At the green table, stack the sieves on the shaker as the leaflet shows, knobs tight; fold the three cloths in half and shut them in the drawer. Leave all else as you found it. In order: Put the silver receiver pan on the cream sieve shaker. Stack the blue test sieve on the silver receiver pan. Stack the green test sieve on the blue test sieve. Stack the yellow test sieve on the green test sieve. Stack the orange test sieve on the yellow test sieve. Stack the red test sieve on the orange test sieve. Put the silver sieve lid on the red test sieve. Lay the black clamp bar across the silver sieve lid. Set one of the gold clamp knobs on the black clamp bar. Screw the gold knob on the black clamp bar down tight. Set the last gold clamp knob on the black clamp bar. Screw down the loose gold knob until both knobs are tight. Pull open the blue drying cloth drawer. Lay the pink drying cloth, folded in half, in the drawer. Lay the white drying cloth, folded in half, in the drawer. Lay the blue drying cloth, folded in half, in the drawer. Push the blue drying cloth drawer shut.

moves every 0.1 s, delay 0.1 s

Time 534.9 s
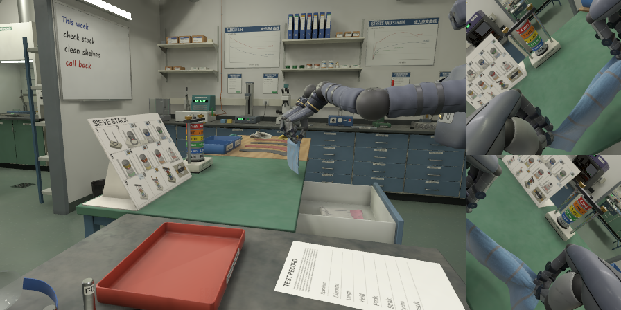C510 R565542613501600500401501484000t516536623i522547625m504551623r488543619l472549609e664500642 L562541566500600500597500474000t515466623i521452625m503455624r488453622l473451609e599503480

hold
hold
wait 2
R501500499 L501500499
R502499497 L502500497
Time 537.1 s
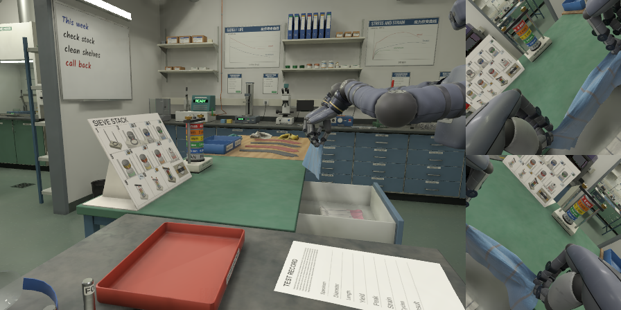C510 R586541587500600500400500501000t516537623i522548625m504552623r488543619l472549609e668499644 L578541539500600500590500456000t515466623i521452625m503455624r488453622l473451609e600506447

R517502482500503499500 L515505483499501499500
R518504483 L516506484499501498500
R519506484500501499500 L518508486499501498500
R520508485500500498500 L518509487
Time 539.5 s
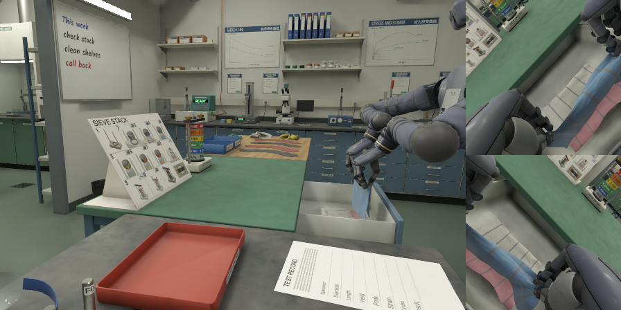C510 R625573562508600499401509506000t516537623i522548625m504551623r488543619l472549609e667517639 L614574516508600496589491454000t515466623i521452625m503455624r488453622l473451609e613524427

R500502500
L500500500
L500500500
hold
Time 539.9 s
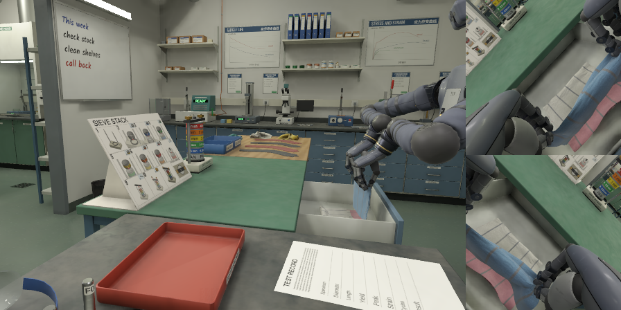C510 R625574562509600499401509506000t516537623i522548625m504551623r488543619l472549609e667518639 L614574516508600496589491454000t515466623i521452625m503455624r488453622l473451609e613524427

hold
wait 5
R500501500 L500501500
hold
R500503500 L500503500
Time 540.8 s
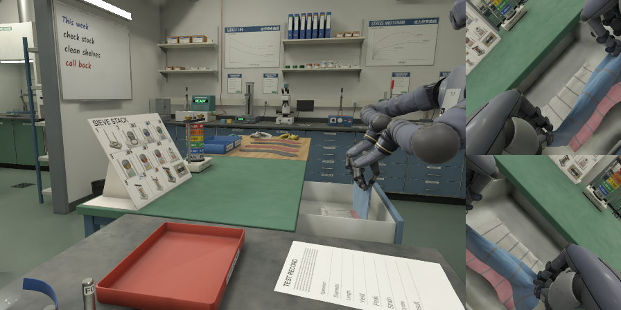C510 R625575562509600499401509506000t516537623i522548625m504551623r488543619l472549609e667518639 L614575516508600496589491454000t515466623i521452625m503455624r488453622l473451609e613524427

R499505500 L499505500
R499506500 L499507500
R499508500 L499508500499500501500
R498510501 L497509501
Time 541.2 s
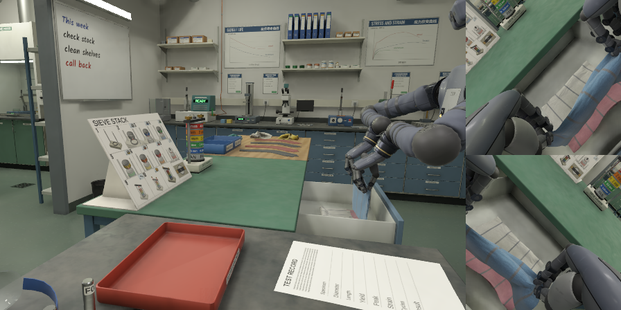C510 R625577562508600499401508506000t516537623i522548625m504551623r488543619l472549609e667519639 L614577516508600496589491454000t515466623i521452625m503455624r488453622l473451609e613525427

R497510502 L496510501e500501501
R495510502 L495511501
R494511501 L493511502
R494511501 L493511502
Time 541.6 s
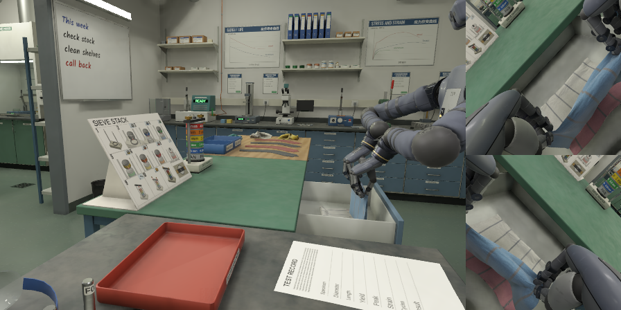C510 R623582563509600499401509506000t516537623i522548625m504551623r488543619l472549609e668521639 L612582516507600495589491454000t515466623i521452625m503455624r488453622l473451609e614526428

R494510502 L493511502
R493510502e498500499 L492510502
R493510502 L492510502
R493510502 L492510502
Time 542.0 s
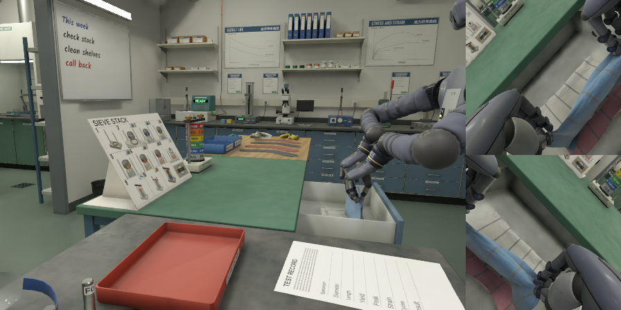C510 R620586563509600499401509506000t516537623i522548625m504551623r488543619l472549609e667522638 L608587517507600495589491454000t515466623i521452625m503455624r488453622l473451609e614528428

R493511502 L493510502
R493510502 L492510502
R493509502 L492510502
R493509502 L492510502
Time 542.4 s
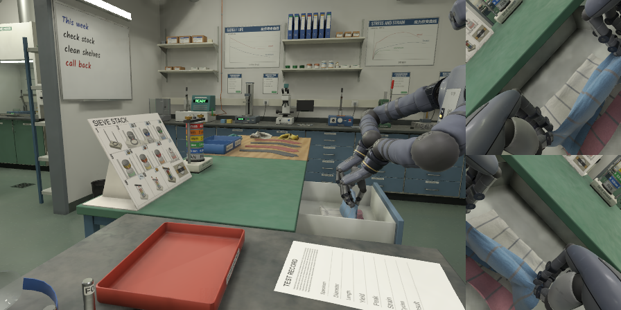C510 R617591564509600499401509506000t516537623i522548625m504551623r488543619l472549609e667524637 L605591518507600495589491454000t515466623i521452625m503455624r488453622l473451609e614529429

R492510502 L491510502
R492510502 L491509503e498500503
R492509503 L491508503e497499504
R491508503 L490508503
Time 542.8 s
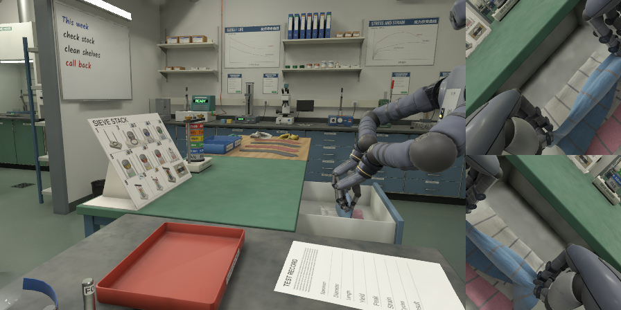C510 R613595565509600499401509506000t516537623i522548625m504551623r488543619l472549609e667525636 L601596520507600495589491454000t515466623i521452625m503455624r488453622l473451609e614530430

R491508502 L490509502
R491508502 L490508502
R491508502 L490508502
R491508503 L490507503
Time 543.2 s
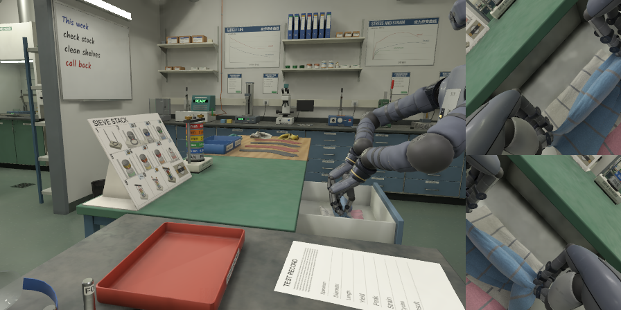C510 R609599566509600500401509506000t516537623i522548625m504551623r488543619l472549609e666526635 L596599521507600495589491454000t515466623i521452625m503455624r488453622l473451609e614531432

R491508503 L490507503
R491507503e495498497 L489506503
R490506502e494497497 L489506503
R489505502e496500497 L489505503
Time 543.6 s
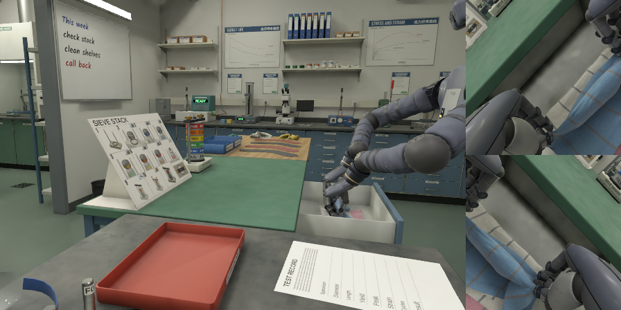C510 R605602568509600499401509506000t516537623i522548625m504551623r488543619l472549609e664527634 L592603522507600495589491454000t515466623i521452625m503455624r488453622l473451609e613532434

R490505503 L489505503
R492504503 L490504503
R493504502 L492503502
R494503501 L494502501
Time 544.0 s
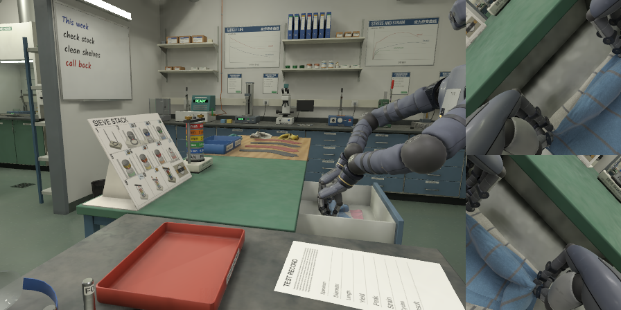C510 R601605569509600499401509506000t516537623i522548625m504551623r488543619l472549609e663527632 L587605523507600495589491454000t515466623i521452625m503455624r488453622l473451609e612532436

R496502501 L495502501
R497501501 L497502501
R498501500
hold
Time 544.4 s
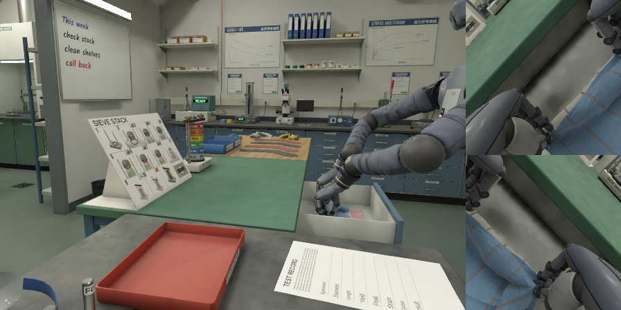C510 R599606569509600499401509506000t516537623i522548625m504551623r488543619l472549609e662527632 L585606524507600495589491454000t515466623i521452625m503455624r488453622l473451609e612532437

L500500500
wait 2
R499500502 L499500500
R497500503 L497499501501500501500
R493499505500500501500 L495499501
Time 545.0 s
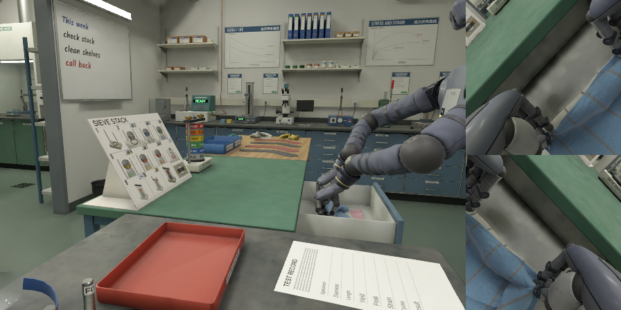C510 R599606569509600499401509506000t516537623i522548625m504551623r488543619l472549609e662528632 L585606524507600495589491454000t515466623i521452625m503455624r488453622l473451609e612532437

R492498506500500502500 L495499501501500501500
R493499506501500502500 L495499501501500501500
R495499504 L497499500501500501500
R498499501500500501500 L499500500
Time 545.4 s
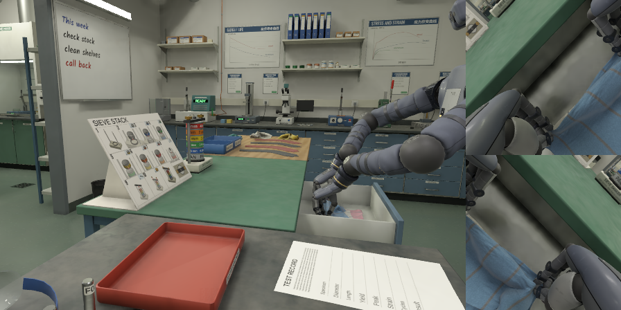C510 R596605572507600500400507506000t516537623i522548625m504551623r488543619l472549609e662527632 L583605525506600497589494454000t515466623i521452625m503455624r488453622l473451609e612532437

hold
hold
R500500501
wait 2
Rt503528487i497482491r500501501 Lt504471487i497519491r500499500l499499500
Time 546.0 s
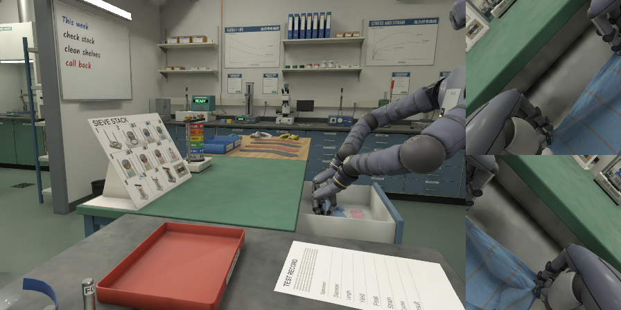C510 R595605572506600500400506506000t516537623i522548625m504551623r488543619l472549609e662527632 L582605525505600498589494454000t515466623i521452625m503455624r488453622l473451609e612533437

Rt502517493i498493496m500502500r499509502l499506501 L499499499500500501500t502482493i499507496m500497499r499492501l499494501
R499499501500500501500t500496500i500513501m500513502r499520503l498516501 Lt501501500i500487501m500483502r498478502l498480501
R499499501500500502500t500483502i500525501m500518502r499525502l500524500 L499499500501500501500t500514501i500476501m499473502r499476500l500474500
R499499501t500479502i500524500m500515501r500523501l501517500 L499498500501500502500t500519502i499477500m501480501r501484499l501480499
R499498501500500502500m500512500r501513499l501509499 Lt499515502i499483500m502486500r501492498
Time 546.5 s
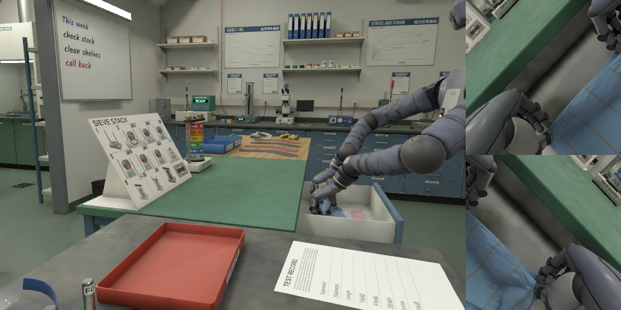C510 R595605572504600500400504506012t516534623i521559626m504562625r487561622l471564611e663527632 L582605524504600498589496454011t516467623i521441626m503440625r486435623l471433611e612533437

R499498501t500494500i500505499m500507500r501507499l501506499 L499499500500500501500t500505501i500493500m501494500r501495499l501497499
R499499500500500501500 L499498500501500502500i500498500
R499499501500500502500r500501500 L499498500m500499500
R499499501 L499499500500500501500
